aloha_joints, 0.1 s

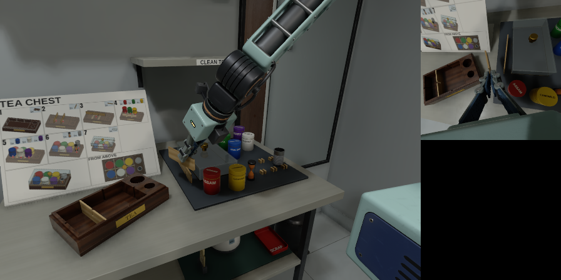R joints 18 58 57 126 46 -44 106, 513 272 133, 56 29 -78, 47 -88 0, 3. Torso joints 437. Camera -45 353 393, 90 -24 -36, -26 -97 0
[0.317, 1.014, 0.993, 2.200, 0.807, -0.763, 1.858, 0.02, 0.437]

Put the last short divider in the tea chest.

[0.209, 1.038, 1.005, 2.146, 0.856, -0.779, 1.821, 0.00, 0.436]
